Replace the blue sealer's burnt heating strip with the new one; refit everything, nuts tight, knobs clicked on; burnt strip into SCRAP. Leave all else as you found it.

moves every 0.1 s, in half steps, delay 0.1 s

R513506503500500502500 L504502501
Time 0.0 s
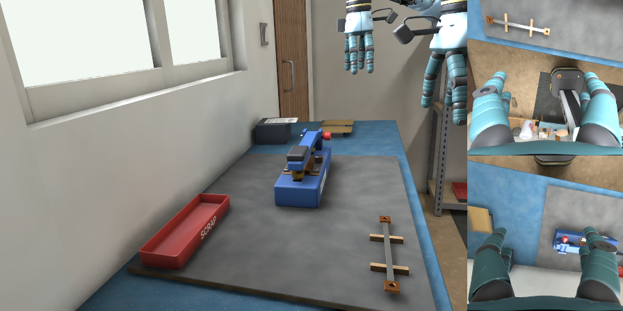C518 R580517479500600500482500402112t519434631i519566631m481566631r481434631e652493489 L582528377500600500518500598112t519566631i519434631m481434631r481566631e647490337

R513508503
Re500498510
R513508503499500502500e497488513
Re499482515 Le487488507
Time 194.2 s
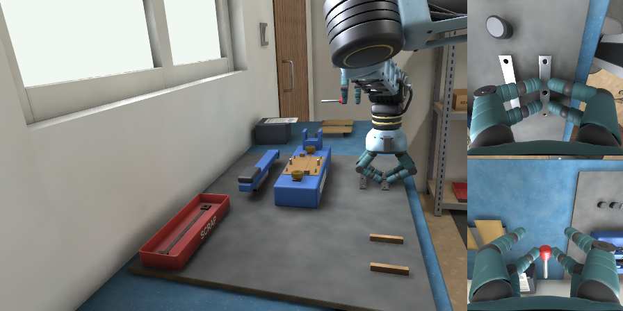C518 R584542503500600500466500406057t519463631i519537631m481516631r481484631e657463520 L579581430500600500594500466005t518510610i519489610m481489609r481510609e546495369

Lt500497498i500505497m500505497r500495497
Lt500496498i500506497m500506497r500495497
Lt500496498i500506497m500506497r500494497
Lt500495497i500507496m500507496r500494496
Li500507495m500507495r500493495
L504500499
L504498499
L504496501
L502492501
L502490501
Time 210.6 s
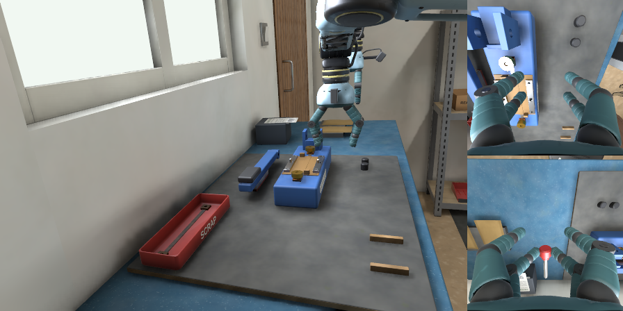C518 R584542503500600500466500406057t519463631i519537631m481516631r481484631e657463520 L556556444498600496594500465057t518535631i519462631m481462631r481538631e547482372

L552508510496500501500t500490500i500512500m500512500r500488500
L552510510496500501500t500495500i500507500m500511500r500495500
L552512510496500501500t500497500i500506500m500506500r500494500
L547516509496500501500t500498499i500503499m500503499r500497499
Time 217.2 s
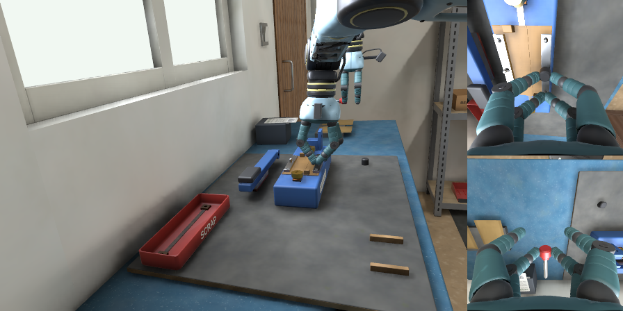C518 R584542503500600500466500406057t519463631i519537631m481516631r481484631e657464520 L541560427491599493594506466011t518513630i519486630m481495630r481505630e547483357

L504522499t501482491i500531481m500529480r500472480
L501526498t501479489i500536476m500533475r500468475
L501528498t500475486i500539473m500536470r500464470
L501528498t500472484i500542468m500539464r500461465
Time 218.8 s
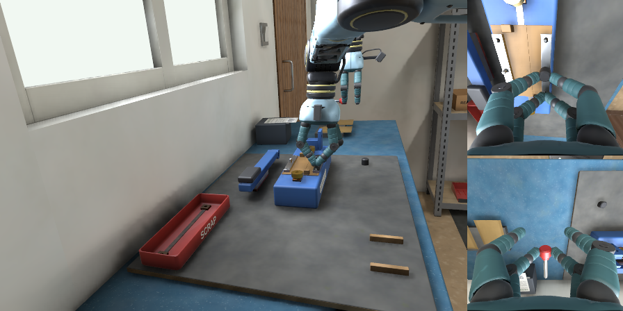C518 R584542503500600500466500406057t519463631i519537631m481516631r481484631e657464520 L541561427491599493594506465009t518512628i519487630m481496630r481504630e547484357

hold
L504500499
hold
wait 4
Lm500542456r500458456
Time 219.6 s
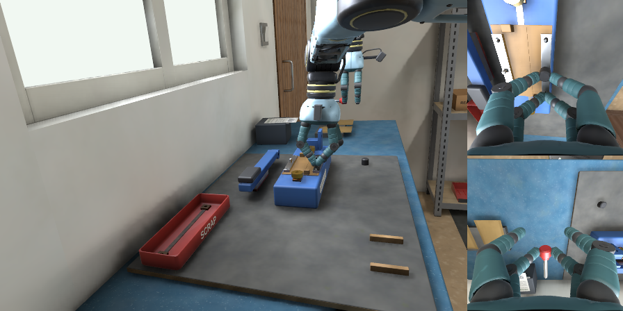C518 R584542503500600500466500406057t519463631i519537631m481516631r481484631e657464520 L541561427491599493594506466010t518512628i519486630m481495630r481504629e547484357

Lm500541456r500459456
Lt500477487i500537475m500532472r500468472
Lt500493497i500512495m500509494r500491494
Lt500501500i500499500m500495500r500505500
Lt500503500i500497500m500493501r500507501
Lt500505500i500495500m500490501r500510501
Lt500509501i500494500m500485501r500515501
Lt500508502r500512501
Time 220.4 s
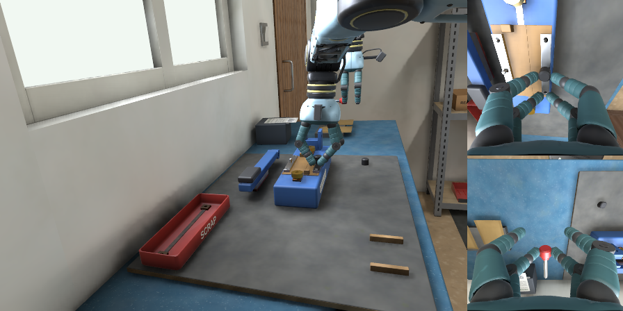C518 R584542503500600500466500406057t519463631i519537631m481516631r481484631e657464520 L541561427491599493594506466017t518516629i519482630m481489630r481511630e547484357

Lt500502502i500498501
L502498501m500497500
L502492501r500501500
L507480504i500501500
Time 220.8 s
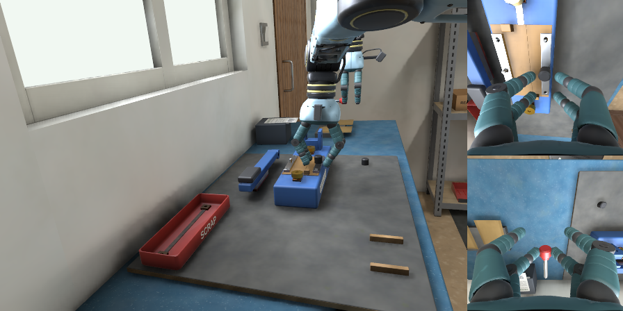C518 R584542503500600500466500406057t519463631i519537631m481516631r481484631e657464520 L541561427491599493594506466027t518521631i519478631m481477631r481522631e547484357

L527464516m500501500
L547458534500500498500t501501500
L573482554497500497500r500499500
L591514568m500501500
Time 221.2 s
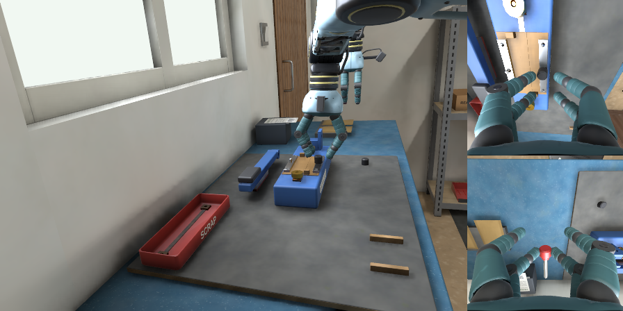C518 R584542503500600500466500406057t519463631i519537631m481516631r481484631e657464520 L544556429491599493594506466026t518521631i519479631m481478631r481522631e547482359

L600538574497500497500
L603546576499500496500
L605548577499500494500e520528606
L603548576e528528606
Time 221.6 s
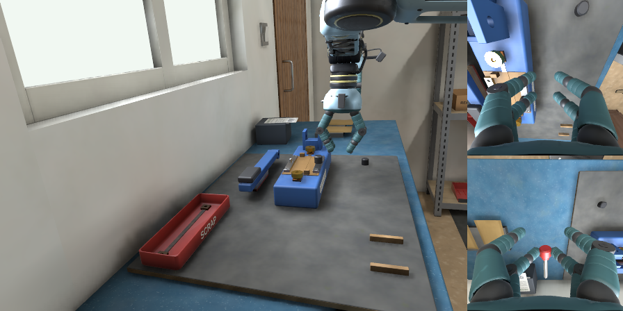C518 R584542503500600500466500406057t519463631i519537631m481516631r481484631e657464520 L559560442493599491594503465026t519521631i519479631m481479631r481521631e547484375

L592546566499500496500
L572540552
L545528532
hold
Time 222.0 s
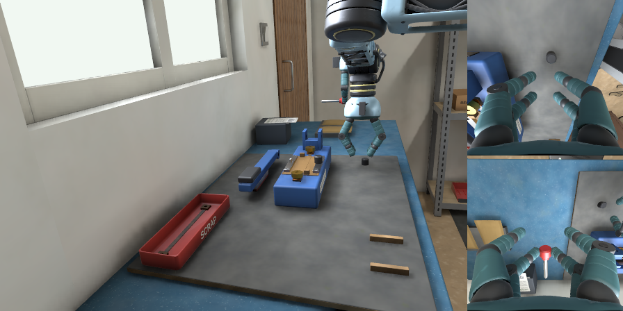C518 R584542504500600500466500406057t519463631i519537631m481516631r481484631e657464520 L575568454495599490594501466026t519521631i519479631m481479631r481521631e552488392

hold
hold
L504504499
L504520501
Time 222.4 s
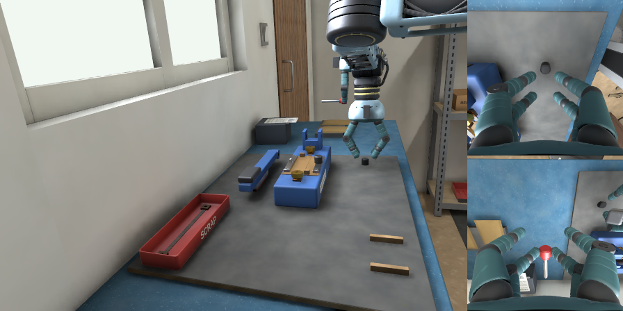C518 R584542503500600500466500406057t519463631i519537631m481516631r481484631e657464520 L577569456496599490594501466026t519521631i519479631m481479631r481521631e553489394

L505538503500500498500
L505534503
L504520501
hold
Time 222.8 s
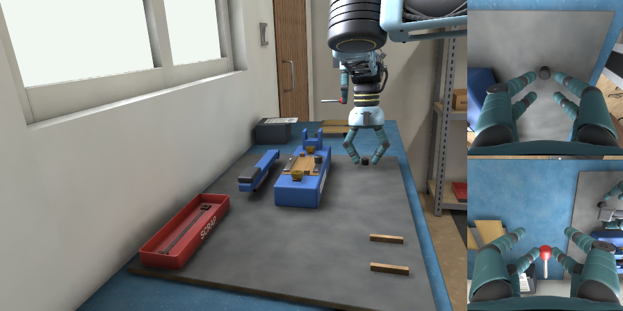C518 R584542503500600500466500406057t519463631i519537631m481516631r481484631e657464520 L578574456497599490594500466026t519521631i519479631m481479631r481521631e554492395

hold
hold
Lt500495500i500505500m500504500r500496500
hold
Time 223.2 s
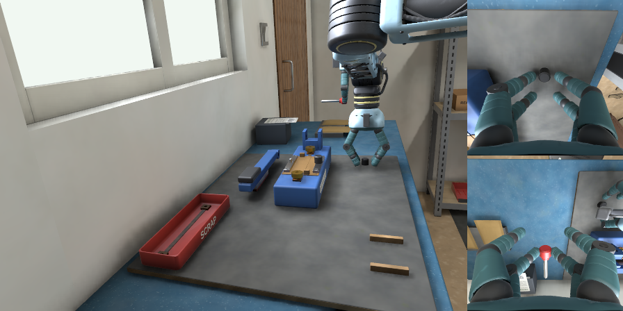C518 R584542503500600500466500406057t519463631i519537631m481516631r481484631e657464520 L578575456497599490594500466026t519521631i519479631m481479631r481521631e554492395

Lt500495500i500505500r500496500
Lt500495500i500505500m500504500r500496500
Lt500495500i500505500r500496500
Lt499500500i500501500m500504501r500496501
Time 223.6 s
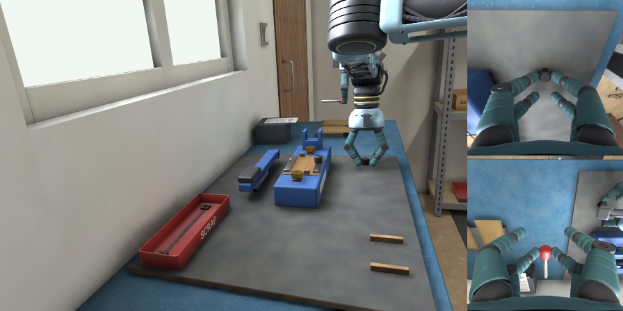C518 R584542503500600500466500406057t519463631i519537631m481516631r481484631e657464520 L578575456497599490594500466016t519515631i519484632m481483631r481516631e554492395

Lm500504500r500496500
Lm500504500r500495500
Lm500505500r500495500
Lr500495500
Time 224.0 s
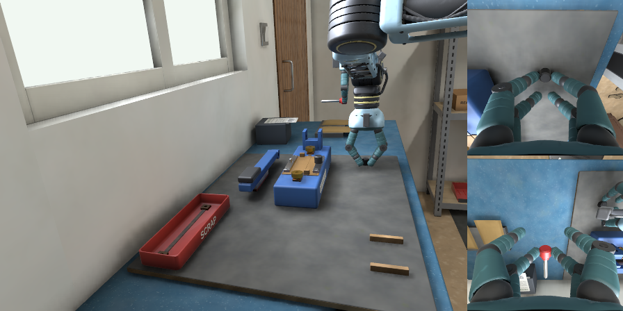C518 R584542503500600500466500406057t519463631i519537631m481516631r481484631e657464520 L578575456497599490594500466017t518516631i519484632m481488631r481511631e554492395

Lm500504500r500495500
Lm500505500r500495500
Lm500505500
Lt500493498i500512496m500509496r500491496
